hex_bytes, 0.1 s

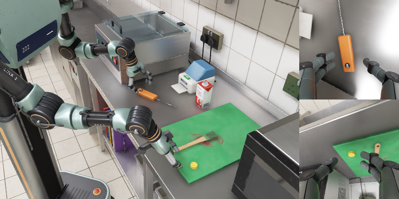R 86 736 642, 52 85 11, -22 1 98, 49, tips 0 -33 146, 12 32 147, -12 32 147. L -44 755 1124, 29 95 9, -73 28 -63, 61, tips 0 40 145, 12 -39 147, -12 -39 146. Camera 1706, -1 60 80, 100 1 0

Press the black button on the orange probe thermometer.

8007FF8008008008009CE8008008008008008008008008007CE8328047BF81C773832800800800800800800800800800
